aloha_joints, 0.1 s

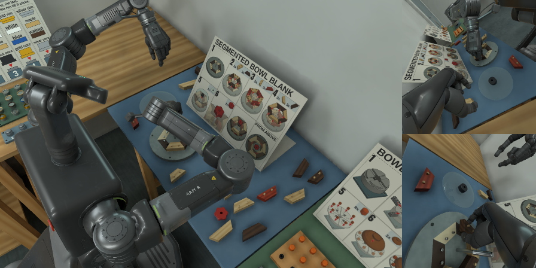R joints 96 7 -87 112 53 -76 49, 402 128 45, 18 -11 -98, 57 82 1, 10, tips 16 29 124, 16 64 125, 7 45 63, -10 43 56, -22 41 51. L joints 106 61 -78 76 125 -97 -67, 486 344 164, 0 0 -100, 1 100 0, 22, tips 15 -21 124, 15 -72 125, 6 -44 74, -10 -40 66, -21 -39 60. Torso joints 207. Base. Camera 59 -530 931, 36 50 -79, 80 -59 -1
[1.846, 1.066, -1.363, 1.327, 2.179, -1.698, -1.161, 0.23, 0.015, -0.021, 0.124, 0.015, -0.072, 0.125, 0.006, -0.044, 0.074, -0.010, -0.040, 0.066, -0.021, -0.039, 0.060, 1.676, 0.126, -1.524, 1.953, 0.930, -1.335, 0.853, 0.11, 0.016, 0.029, 0.124, 0.016, 0.064, 0.125, 0.007, 0.045, 0.063, -0.010, 0.043, 0.056, -0.022, 0.041, 0.051, 0.207, 0.000, 0.000, 0.000]

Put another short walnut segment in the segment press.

[1.846, 1.066, -1.363, 1.327, 2.180, -1.697, -1.161, 0.22, 0.015, -0.021, 0.124, 0.016, -0.072, 0.125, 0.006, -0.044, 0.074, -0.010, -0.040, 0.065, -0.021, -0.039, 0.059, 1.686, 0.115, -1.535, 1.959, 0.918, -1.346, 0.847, 0.00, 0.017, 0.046, 0.119, 0.018, 0.047, 0.119, 0.007, 0.045, 0.063, -0.011, 0.044, 0.055, -0.021, 0.041, 0.051, 0.207, 0.000, 0.000, 0.000]
